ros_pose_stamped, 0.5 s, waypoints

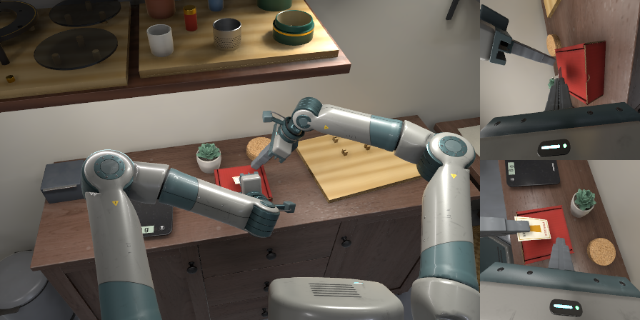R 711 -53 118, 20 47 -86, 93 -35 3, 0. L 636 0 134, 87 0 -50, -50 1 -87, 0. Base. Camera -69 126 961, 69 -11 -72, -17 -99 -1
right_pose: {position: {x: 0.7107, y: -0.0526, z: 0.1178}, orientation: {x: -0.791, y: -0.551, z: -0.226, w: 0.139}}
right_gripper: {position: 0.0000}
left_pose: {position: {x: 0.6361, y: -0.0003, z: 0.1336}, orientation: {x: -0.609, y: 0.615, z: -0.354, w: 0.354}}
left_gripper: {position: 0.0003}
base: {forward: 0.0000, left: 0.0000, turn_left: 0.000}

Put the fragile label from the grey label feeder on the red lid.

right_pose: {position: {x: 0.7103, y: -0.0525, z: 0.1179}, orientation: {x: -0.791, y: -0.551, z: -0.226, w: 0.139}}
right_gripper: {position: 0.0025}
left_pose: {position: {x: 0.6352, y: -0.0058, z: 0.1320}, orientation: {x: -0.608, y: 0.616, z: -0.356, w: 0.353}}
left_gripper: {position: 0.0000}
base: {forward: -0.0001, left: 0.0008, turn_left: 0.000}
